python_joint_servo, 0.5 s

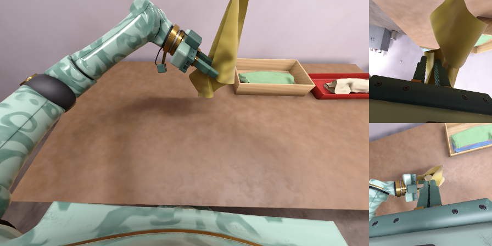R joints 133 18 -80 76 147 -133 -71, 544 -82 435, 34 0 -94, 1 -100 1, 2. L joints 82 22 -61 87 131 -76 -23, 516 -61 232, -15 -85 -50, 99 -17 -1, 18. Torso joints 259. Base. Camera 169 4 479, 54 3 -84, 6 -100 0
right.servo_j([2.314, 0.306, -1.403, 1.326, 2.566, -2.327, -1.244])
right.gripper.move(0.002)
left.servo_j([1.427, 0.380, -1.069, 1.526, 2.292, -1.319, -0.402])
left.gripper.move(0.018)
torso.move(0.259)
base.move(0.000, 0.000, 0.000)

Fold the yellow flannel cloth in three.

right.gripper.move(0.003)
left.servo_j([1.432, 0.368, -1.068, 1.502, 2.299, -1.329, -0.410])
left.gripper.move(0.005)
